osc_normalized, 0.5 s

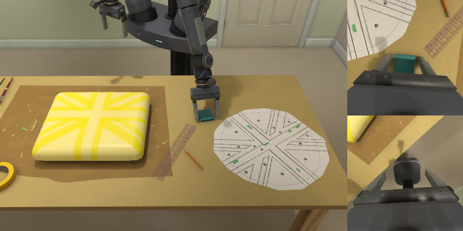R 415 2 988, 0 0 -100, 0 -100 0, 110. L 458 516 777, 36 39 -85, 73 -68 0, 76. Camera 1275 929 1626, -60 -42 -68, -58 82 0

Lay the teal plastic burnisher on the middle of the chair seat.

[0.000, 0.000, 0.000, 0.000, 0.000, 0.000, -1.00, 0.000, 0.002, -0.002, -0.004, 0.004, 0.000, -0.06]
